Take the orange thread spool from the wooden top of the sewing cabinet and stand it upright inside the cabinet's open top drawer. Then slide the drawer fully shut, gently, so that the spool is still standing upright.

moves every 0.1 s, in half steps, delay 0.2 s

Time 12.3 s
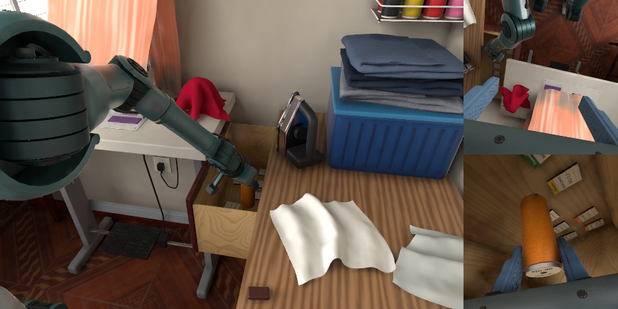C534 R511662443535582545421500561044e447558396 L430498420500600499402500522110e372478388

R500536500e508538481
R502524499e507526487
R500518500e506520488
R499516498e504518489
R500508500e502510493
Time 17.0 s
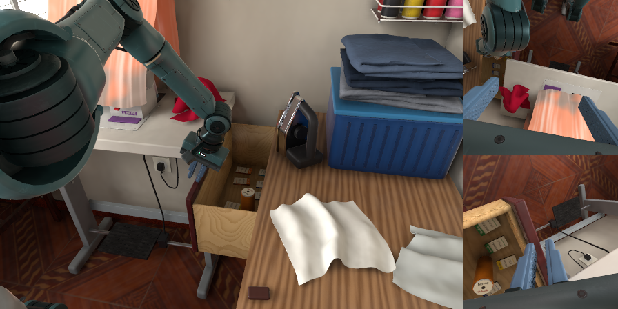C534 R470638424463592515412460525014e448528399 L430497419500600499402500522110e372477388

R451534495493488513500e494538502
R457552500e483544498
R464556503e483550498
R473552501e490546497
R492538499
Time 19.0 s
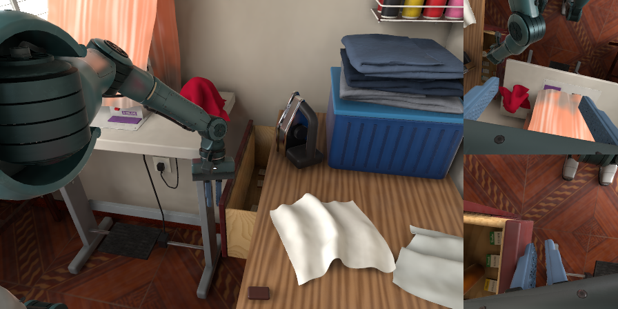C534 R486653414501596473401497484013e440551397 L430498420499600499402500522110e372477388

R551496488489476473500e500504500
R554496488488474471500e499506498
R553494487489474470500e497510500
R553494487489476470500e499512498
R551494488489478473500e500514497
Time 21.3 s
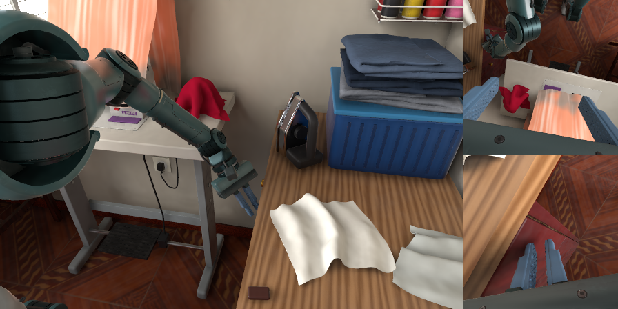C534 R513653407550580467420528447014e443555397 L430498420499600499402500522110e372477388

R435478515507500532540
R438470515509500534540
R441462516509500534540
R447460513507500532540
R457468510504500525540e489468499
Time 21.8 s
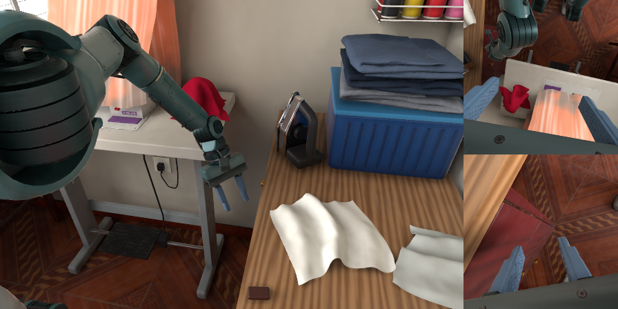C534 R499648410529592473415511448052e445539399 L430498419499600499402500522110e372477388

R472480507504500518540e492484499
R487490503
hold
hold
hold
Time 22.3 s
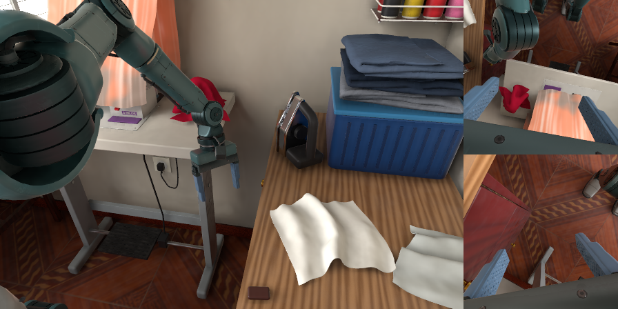C534 R490642412511597477415497448092e444531399 L430498419500600499402500522110e372477388

hold
hold
hold
hold
hold
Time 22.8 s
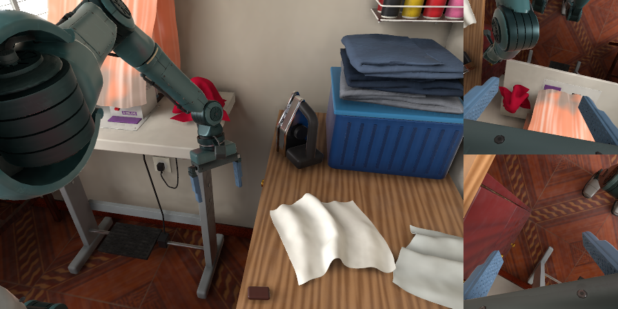C534 R490641412511597477415497448110e444531399 L430498419499600499402500522110e372477388

hold
hold
hold
hold
hold
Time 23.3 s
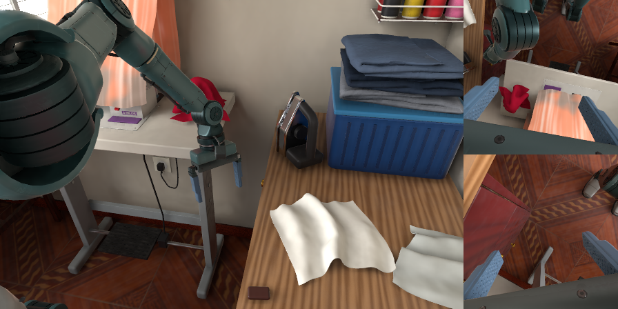C534 R490641412511597477415497448110e444531399 L430498419499600499402500522110e372477388

done
